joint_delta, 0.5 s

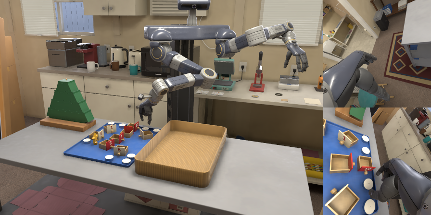R joints -45 63 108 113 -95 -86 91, 222 -348 68, 0 0 -100, -94 -33 0, 29, tips 15 16 124, 15 77 125, 6 44 74, -10 40 66, -21 39 60. L joints 4 110 79 101 -75 -106 -100, 366 473 335, 0 0 -100, -100 0 0, 96, tips 15 12 123, 21 -106 124, 4 -106 125, -13 -107 122, -28 -104 102. Torso joints 616. Base. Camera 1631 -737 629, -90 31 -32, 32 95 0

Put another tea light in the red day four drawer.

R501489514490515509506501t500500500i501501500m500500500r500500501l500500500 B500500500
